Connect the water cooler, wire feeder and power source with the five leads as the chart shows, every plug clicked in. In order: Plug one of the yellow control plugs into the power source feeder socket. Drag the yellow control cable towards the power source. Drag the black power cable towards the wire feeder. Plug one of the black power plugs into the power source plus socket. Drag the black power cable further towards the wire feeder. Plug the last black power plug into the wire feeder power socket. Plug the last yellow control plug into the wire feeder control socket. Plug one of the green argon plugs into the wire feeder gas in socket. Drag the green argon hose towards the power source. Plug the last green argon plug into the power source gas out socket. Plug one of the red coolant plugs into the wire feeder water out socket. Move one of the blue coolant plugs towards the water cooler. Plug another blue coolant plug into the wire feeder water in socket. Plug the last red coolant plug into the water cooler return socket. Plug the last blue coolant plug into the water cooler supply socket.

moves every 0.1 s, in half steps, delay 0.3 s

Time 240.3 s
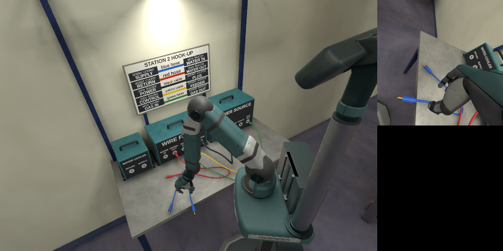C537 R474748423525597503406524524026t515519624i515575625m507544574e503603412

hold
hold
R501504498500498500500i500499500
R509524491504486500500t500503500i500496500
R516546481510472498500t501514498i502486498m500500498
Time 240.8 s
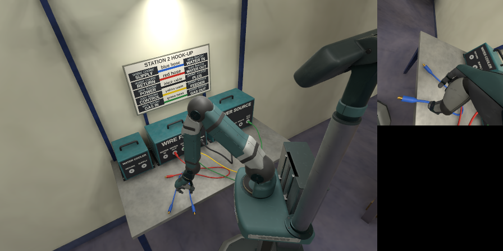C537 R474748423525597503406524524026t515519624i515575625m507544574e503603412

R521558477514466498500t500505499i500495499m499500500
R522560475514466498500t501516496i502484496m500500498
R522560475513466500500t499495501i499505501m500500501
R521560477513468500500
R516558481510476498500
